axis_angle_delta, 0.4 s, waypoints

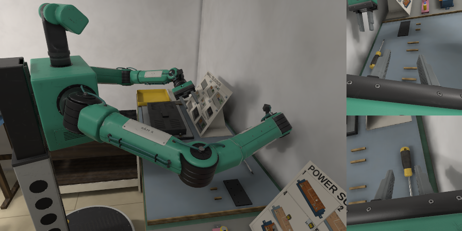R 725 -402 158, 24 67 -70, 94 -34 0, 38. L 590 -123 237, -8 -90 -42, -88 27 -39, 49. Base. Camera -5 -965 684, 45 77 -45, 87 -49 3

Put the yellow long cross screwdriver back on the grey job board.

done
